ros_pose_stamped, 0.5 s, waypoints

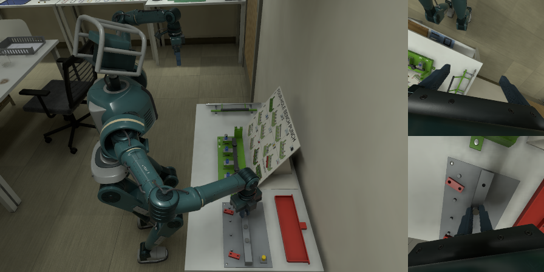R 446 -439 54, 1 0 -100, 95 30 0, 15. L 304 321 356, 0 0 -100, 0 100 0, 110. Base. Camera 217 -1004 1007, 11 73 -67, 98 -19 -4
right_pose: {position: {x: 0.4464, y: -0.4386, z: 0.0544}, orientation: {x: 0.591, y: 0.807, z: 0.000, w: 0.003}}
right_gripper: {position: 0.0150}
left_pose: {position: {x: 0.3044, y: 0.3207, z: 0.3559}, orientation: {x: 0.000, y: 1.000, z: 0.000, w: 0.000}}
left_gripper: {position: 0.1100}
base: {forward: 0.0000, left: 0.0000, turn_left: 0.000}

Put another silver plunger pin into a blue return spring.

right_pose: {position: {x: 0.4469, y: -0.4171, z: 0.1142}, orientation: {x: 0.591, y: 0.807, z: 0.001, w: 0.004}}
right_gripper: {position: 0.0094}
left_pose: {position: {x: 0.3043, y: 0.3208, z: 0.3559}, orientation: {x: 0.000, y: 1.000, z: 0.000, w: 0.000}}
base: {forward: -0.0001, left: -0.0002, turn_left: 0.000}
